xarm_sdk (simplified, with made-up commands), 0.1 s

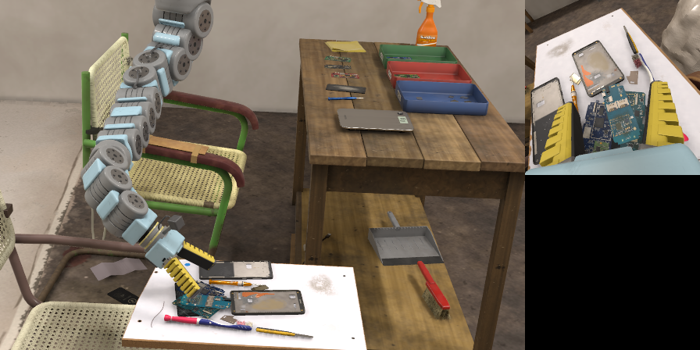R 826 133 61, 15 79 -60, 98 -18 0, 89. Base. Camera 2272 261 962, -91 -1 -41, -3 100 4
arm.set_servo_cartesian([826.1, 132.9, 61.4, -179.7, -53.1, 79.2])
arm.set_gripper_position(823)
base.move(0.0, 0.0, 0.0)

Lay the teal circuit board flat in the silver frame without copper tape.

arm.set_servo_cartesian([828.0, 155.4, 41.7, -179.8, -53.1, 79.2])
arm.set_gripper_position(495)
